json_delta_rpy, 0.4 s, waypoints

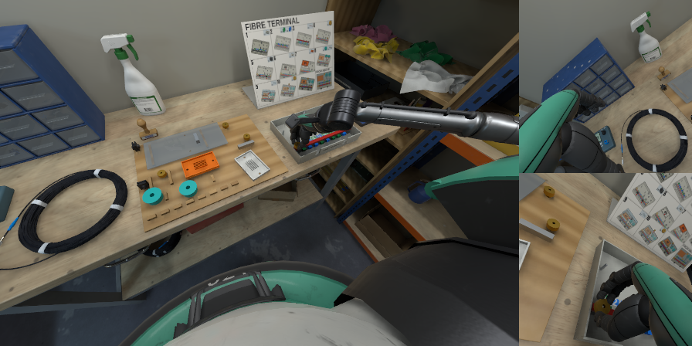R 441 -274 954, 0 1 -100, 100 -6 -1, 15, tips 14 33 123, 23 63 125, 6 64 124, -10 43 56, -22 42 51. L 361 378 1301, 0 -1 -100, -99 -16 0, 96, tips 15 12 123, 21 -106 124, 4 -106 125, -13 -107 122, -28 -104 102. Base. Head -18 52. Camera 94 -23 1364, 54 -19 -82, -30 -95 2

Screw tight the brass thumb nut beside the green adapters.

{"right": {"position": {"x": 0.0, "y": 0.3, "z": -0.4}, "rotation": {"roll": -0.1, "pitch": 0.1, "yaw": -2.3}, "grip": 0.00, "thumb": {"thumb_x": 4.8, "thumb_y": 31.3, "thumb_z": -15.0}, "index": {"index_x": -2.7, "index_y": -16.0, "index_z": -6.0}, "middle": {"middle_x": -0.7, "middle_y": -15.6, "middle_z": -7.2}, "ring": {"ring_x": -0.3, "ring_y": -0.6, "ring_z": 0.2}, "little": {"little_x": 0.7, "little_y": -0.8, "little_z": -0.2}}, "left": {"position": {"x": 0.1, "y": 0.4, "z": 0.1}}, "base": {"forward": -0.1, "left": 0.0, "turn_left": 0.0}}
